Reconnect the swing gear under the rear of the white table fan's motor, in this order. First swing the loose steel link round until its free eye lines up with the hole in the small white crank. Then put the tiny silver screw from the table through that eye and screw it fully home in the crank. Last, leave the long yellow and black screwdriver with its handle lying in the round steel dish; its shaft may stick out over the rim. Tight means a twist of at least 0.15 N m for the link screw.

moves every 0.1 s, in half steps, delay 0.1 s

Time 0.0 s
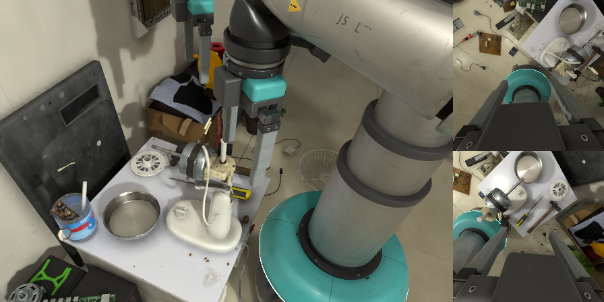C545 R482583394499600501461499592080e527500439 L504578327500600501461499592080e553521280

hold
Re510510496
Re524526488
R500500500e533538480
Re535540476
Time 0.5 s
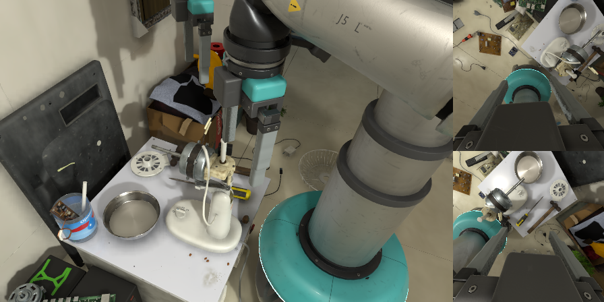C545 R482583394499600500461499592080e529502438 L504578327500600501461499592080e553521280

Re536540471
Re536540469 L500500500500500500460
R507496499497498508500e544522486 L501504501501500501460
R514488495492498521500 L501508504504500504460
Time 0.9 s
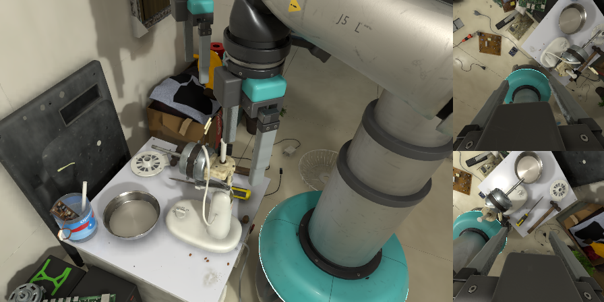C545 R483583393499600500461500592080e537511432 L504579327500600501461499592072e553521280

R527480488485496536500 L504514510510502507460
R537474481477496549500 L505522514515504510461
R545472477474498557500 L505530517519504515500
R548472472471498560500 L506536521523504519500
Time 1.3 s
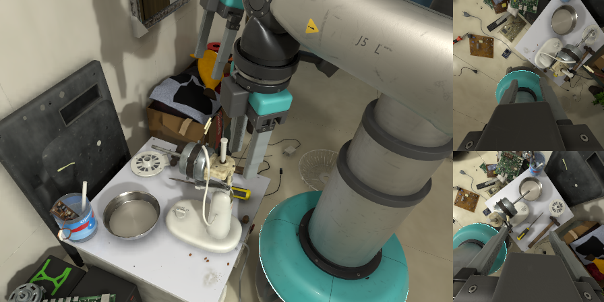C545 R488579391476596489458500591080e556507437 L504582329495600508462491592041e558522279

R548478469471498560500 L506538524525504521500
R549482468473500561500 L506540524528506521500
R551488463473504561500 L506538524528506521500
R551488458473506561500 L509536524526504519500
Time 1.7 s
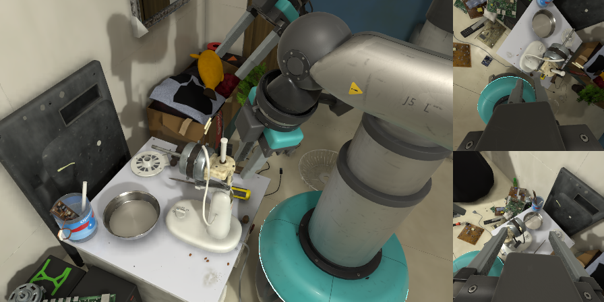C545 R499574385438573470457500590080e588498430 L506590334482595526468469590020e568524275

R551490455473508561500 L508532523522504518500
R552490454475510559500 L506528519521504516500
R547490456478510553500 L505522514517504512500
R537492463484510542500 L505516509511502509500
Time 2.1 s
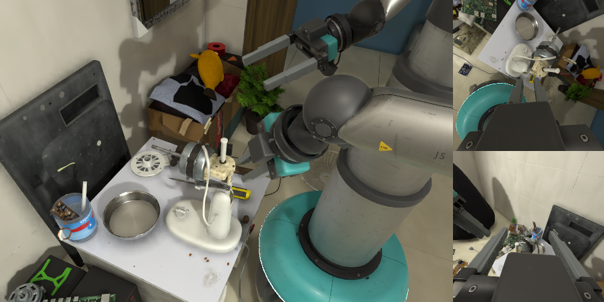C545 R512572374411528464463500593080e602499410 L507597339470585544477449583020e576525274

R521496478489506527500
R509498489 L500502503
L499500501
R499498501500500500500
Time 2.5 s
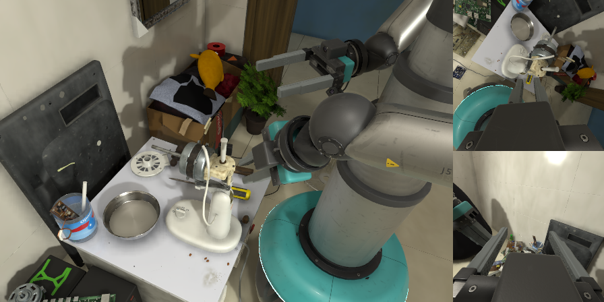C545 R517572370406511466466500594080e601505401 L508599340468582547479445581020e578525273

hold
R499500501
R500502500
R500506500 L500506500
R500512500e503514494 L500514500e499512496
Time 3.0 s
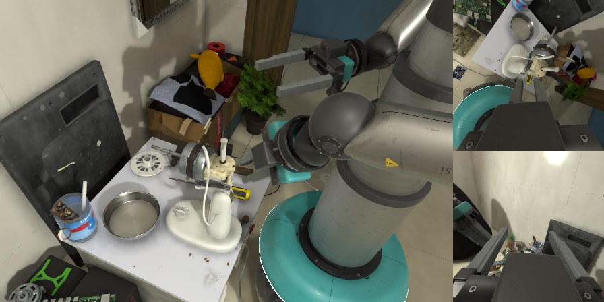C545 R516572370406511466466500594080e601505401 L508599340468582547478446581020e578525274

R500522500e504524496 L500522500501500501500e500524494
R500530500e503532500 L501530499e502534496
R500538500e500538500 L500538500e500538500
R500546500e496544498 L499546501e498542504
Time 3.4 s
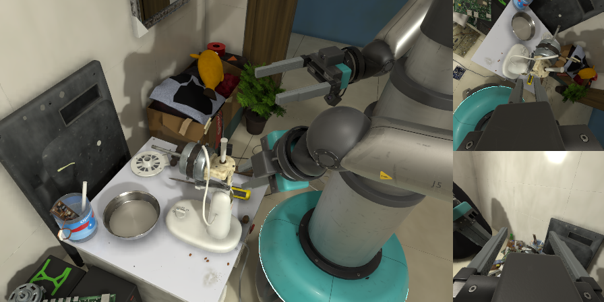C545 R516576370406511467466500594080e601510401 L508604340467582547479445581020e577530273

R500550500e493548498 L499550501e497542506
R500548500e494546500 L500548500e497540503
R500542500e499542499 L501542499e500540500
R500540500e500540500 L500540500e500540500
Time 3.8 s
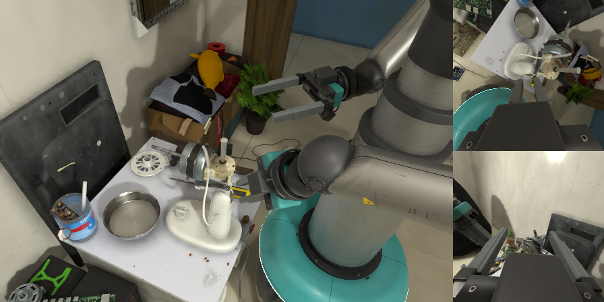C545 R516587370406510466466500594080e600520400 L508614340467582547479445581020e577539274

R500538500e501538501 L500538500e500540500
R500540500e500540500 L500538500e500540500
R500540500e501540499 L500538500e500540500
R500538500e503538500 L501538499e500540500
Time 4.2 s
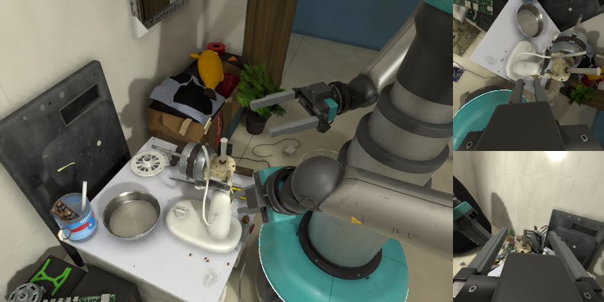C545 R516596370406511466466500594080e600528400 L508623340467582547479445581020e577548274

R500540500e500540500 L500540500e500540500
R500540500e500540500 L500542500e500540500
R500538500e501540501 L500540500e500540500
R500540500e500540500 L500540500e500540500
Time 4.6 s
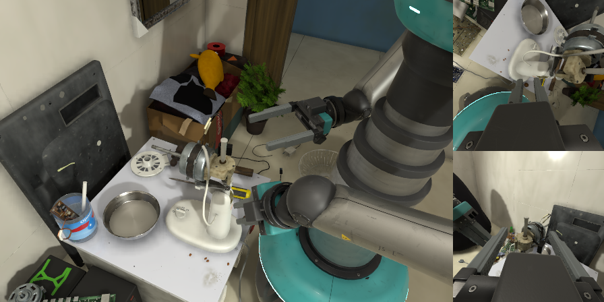C545 R516604370406510466466500594080e600537400 L508632340467582547479445581020e577556274

R500540500e500540500 L500540500e500540500
R500540500e500542500 L500540500e499540501
R500538500e500540500 L500538500e500540500
R500540500e500540500 L500538500e500540500
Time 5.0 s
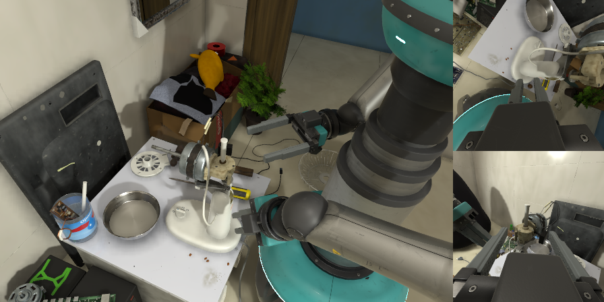C545 R516613370406510466466500594080e600546400 L508640340467582547479445581020e577565274

R500540500e500540500 L500540500e500540500
R500540500e500540500 L500540500e500540500
R500538500e501538501 L500538500e500540500
R500538500e501540501 L500538500e500540500
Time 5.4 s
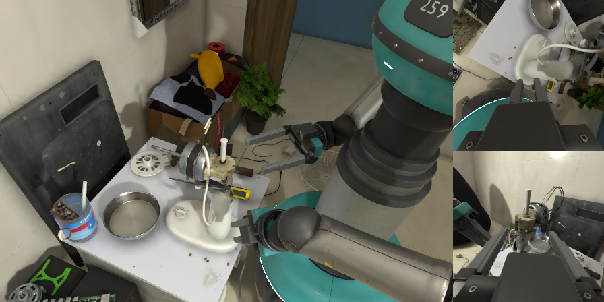C545 R516622370406510466466500594080e600555400 L508649340467582547479445581020e577574274

R500540500e500540500 L500540500e500540500
R500540500e501540499 L500540500e500540500
R500538500e501540499 L500538500e500540500
R500534500e503536500 L500534500e500540497
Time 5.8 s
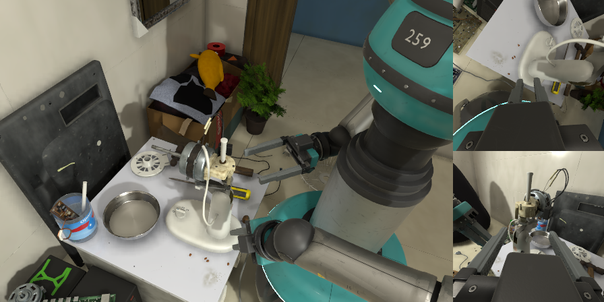C545 R516630370406510466466500594080e601563400 L508657340467582547479445581020e577582274

R500528500e506532503 L500528500e502538496
R500520500e504522502 L500520500e500526497
R500510500e501510501 Le500512500
hold
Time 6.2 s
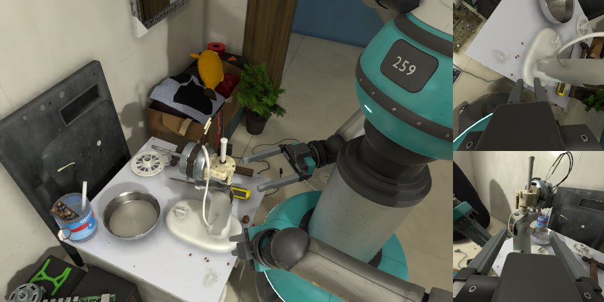C545 R516636370406510466466500594080e602570401 L508664340467582547479445581020e577590273

hold
E500443
L500502500
hold
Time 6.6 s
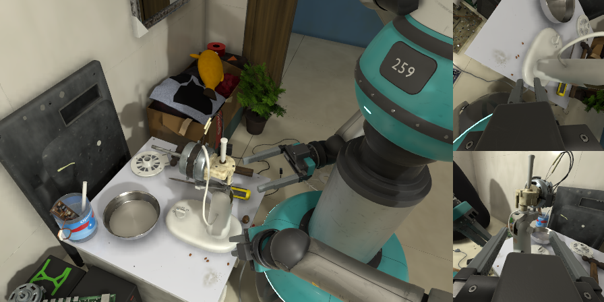C545 R516637370406511466466500594080e602570401 L508664340467582547479445581020e577590273

hold
hold
hold
R480496491500504503500
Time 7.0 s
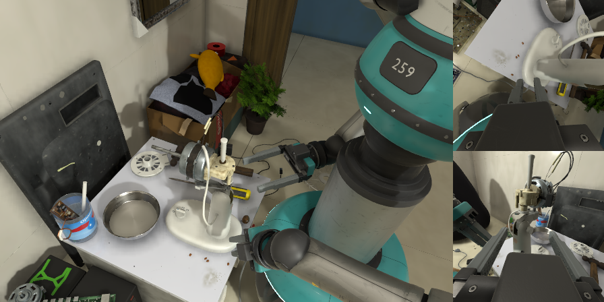C545 R516637370406511466466500594080e601570401 L508664340467582547479445581020e577590273

R462492480498508504500
R454492474498510504500
R456494476500510503500
R455494482
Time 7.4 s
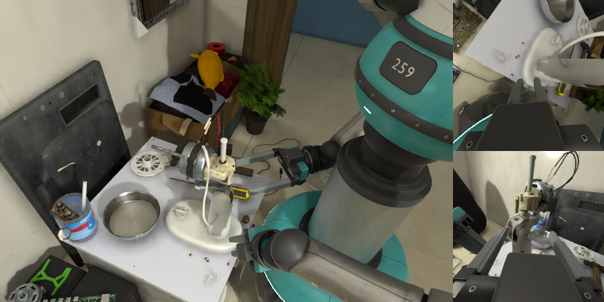C545 R510635367405508471471500596080e600573396 L508664340467582547479445581020e577590273

R461498487
R472500493500500500500
R482500495
R490500498
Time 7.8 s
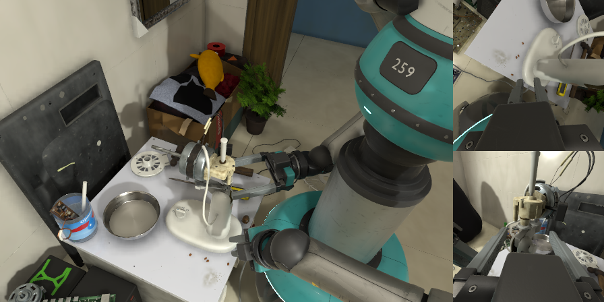C545 R502635364404507473473500596080e597576393 L508664340467582547479445581020e577590273

hold
R500500500
hold
R501500499500500500460
R500502500500500500460
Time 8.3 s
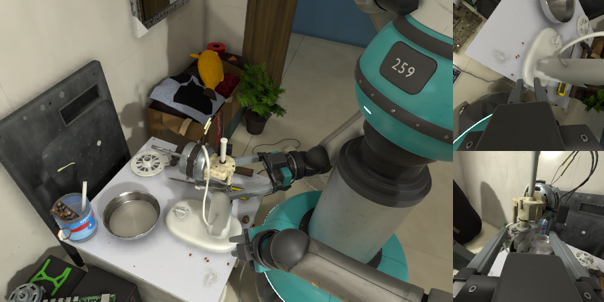C545 R500635363404507473473500596080e597577393 L508664340467582547479445581020e577590273

R500502500500500500460
R500502500500500500460
R500500500500500500460
R500500500500500500461
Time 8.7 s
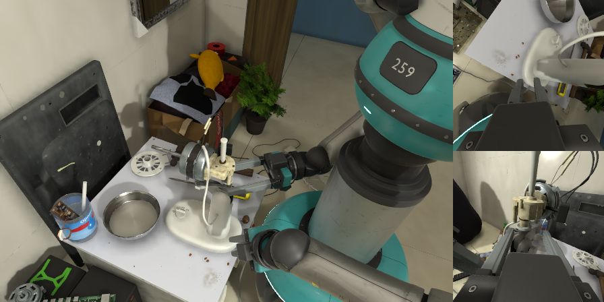C545 R501635363404507473473500596051e597577393 L508664340467582547479445581020e577590273

hold
hold
hold
hold
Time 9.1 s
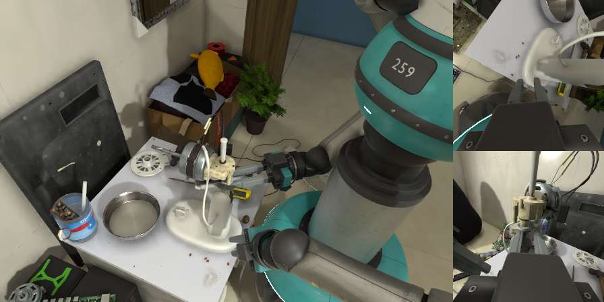C545 R501635363404507473473500596015e597577393 L508664340467582547479445581020e577590273

hold
hold
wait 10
R499502501
hold
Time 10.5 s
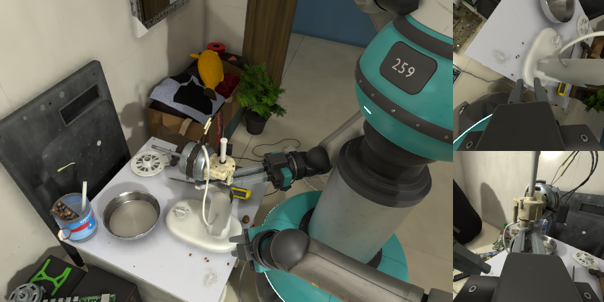C545 R501635363404507473473500596012e597577393 L508664340467582547479445581020e577590273

hold
R499502501
hold
hold
hold
R499502501
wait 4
R499502501
hold
hold
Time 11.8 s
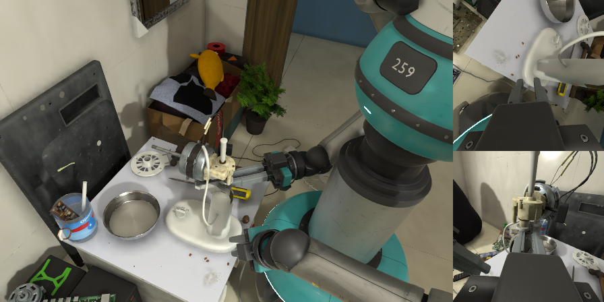C545 R500635363404507473473500596012e597577393 L508664340467582547479445581020e577590273

R499502501500500500508
hold
hold
hold
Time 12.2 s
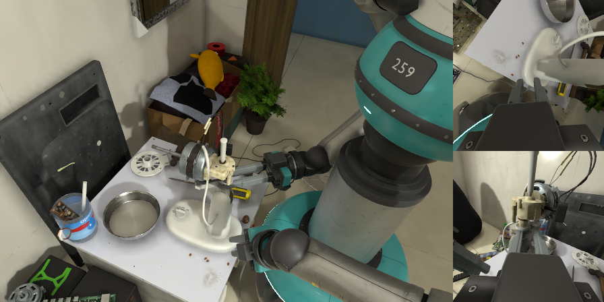C545 R500635364404507473473500596020e597577393 L508664340467582547479445581020e577590273

R508502503
R525502506
R539506524503500486500
R545518554510502464500
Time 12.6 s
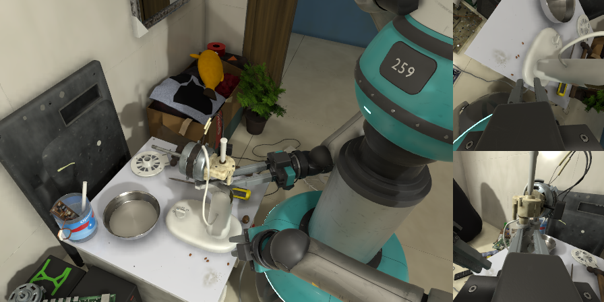C545 R503635364404507473473500596020e598576393 L508664340467582547479445581020e577590273

R533540573514504448500
R510570575515506442500
R489588573512508442500
R477596569512510442500
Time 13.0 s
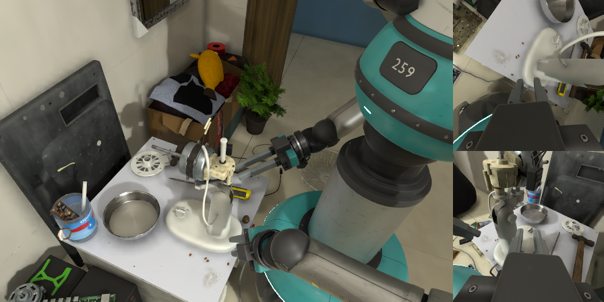C545 R509647380414546479477500597020e604567401 L508664340467582547479445581020e577590273

R463592557510516444500
R445584541507524446500
R436578525506528453500
R440578512503526462500
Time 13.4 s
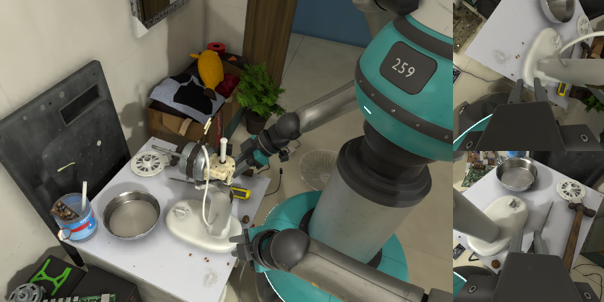C545 R498665391436577494491501600020e593578402 L508664340467582547479445581020e577590273

R456574506501520475500
R472560502500512486500
R487540498500506492500
hold
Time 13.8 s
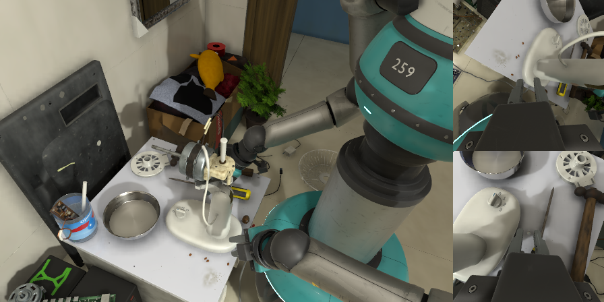C545 R489680392449586501504501600020e577590393 L508664340467582547479445581020e577590273

R501504501
hold
hold
R498510507501514501493
R500522511501526501500
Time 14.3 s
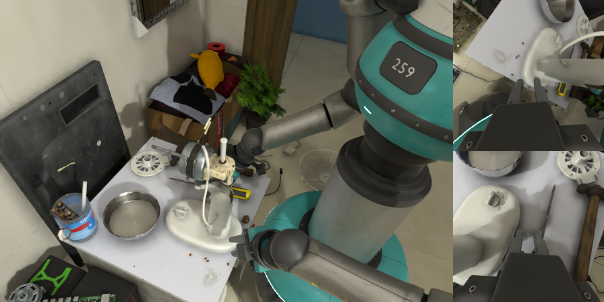C545 R489681392450587502504500600020e575591393 L508664340467582547479445581020e577590273

R503526506500520500500
R501522501
R500514500
R500510500
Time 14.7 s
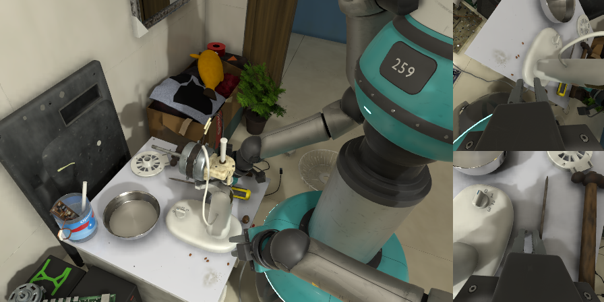C545 R490686394451587508517500599013e572592385 L508664340467582547479445581020e577590273

hold
R499500501500500500487
hold
R500500500
